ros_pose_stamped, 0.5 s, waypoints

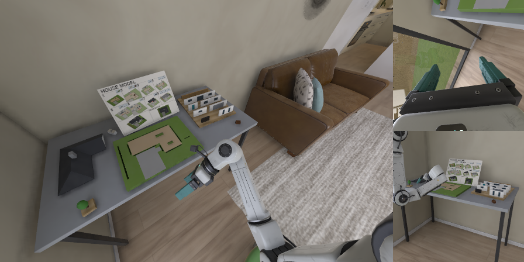R 660 38 905, 29 71 -64, 38 -70 -61, 94. Base. Head -46 48. Camera 497 138 1430, 47 -48 -74, -72 -70 0
pose: {position: {x: 0.6602, y: 0.0383, z: 0.9055}, orientation: {x: -0.896, y: -0.126, z: -0.214, w: 0.368}}
gripper: {position: 0.0940}
base: {forward: 0.0000, left: 0.0000, turn_left: 0.000}
head: {pan: -0.799, tilt: 0.829}

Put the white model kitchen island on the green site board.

pose: {position: {x: 0.7233, y: 0.1702, z: 0.9702}, orientation: {x: -0.814, y: -0.417, z: -0.219, w: 0.339}}
